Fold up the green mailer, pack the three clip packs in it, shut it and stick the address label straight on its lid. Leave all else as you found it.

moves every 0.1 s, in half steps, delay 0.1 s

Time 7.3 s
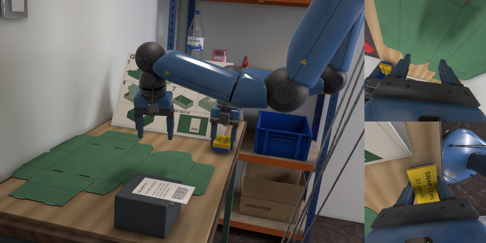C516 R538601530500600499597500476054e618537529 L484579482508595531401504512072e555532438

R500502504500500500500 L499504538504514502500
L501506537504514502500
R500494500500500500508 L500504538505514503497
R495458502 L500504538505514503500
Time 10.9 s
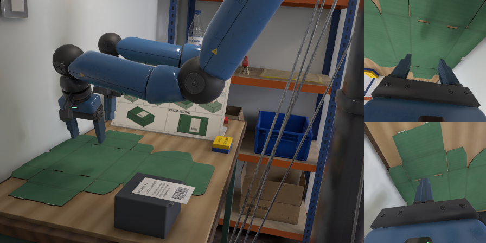C516 R443582522500600500595500468000e523523520 L438582475510593536403500526069e508528427

B511507505
B507504503
hold
hold
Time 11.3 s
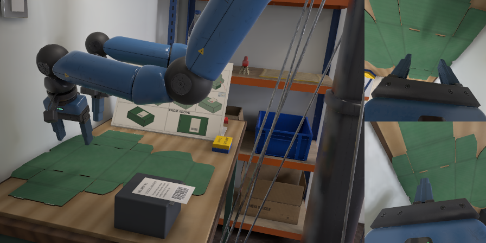C516 R436582518500600500595500469000e516523517 L432582471509593536403500524069e502528424

hold
hold
hold
hold
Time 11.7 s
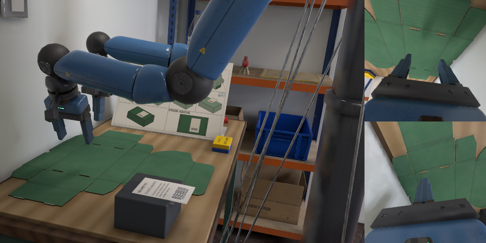C516 R436582519500600500595500469000e516523517 L432582472509593536403500524069e502528424

R500504500 L500504500
R500512500e500514500 L500512500e500514500
R502524501e500528500 L502524501e500528500
R502528501e500532500 L502528501e500532500
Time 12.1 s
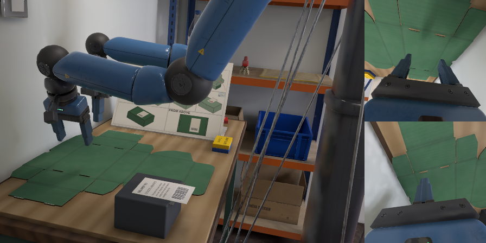C516 R436583518500600500595500469000e516524517 L432583471509593536403500524069e502529424

R500518500e500520500 L500518500e500520500
hold
hold
hold
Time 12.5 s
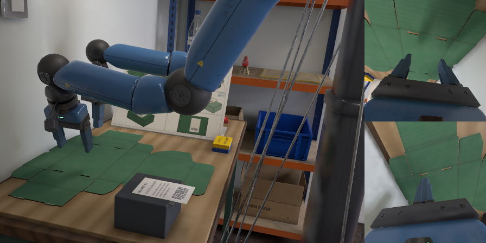C516 R436587519500600500595500469000e516528517 L432587472509593536403500524069e502534424

hold
hold
L498534486
L499566472
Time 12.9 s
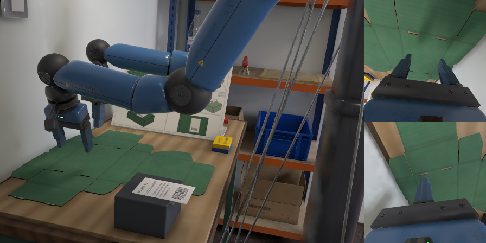C516 R436587518500600500595500469000e516528517 L432587472509593536403500524069e502534424

L500564473
L499544484
L499530493
L499520497500498500517
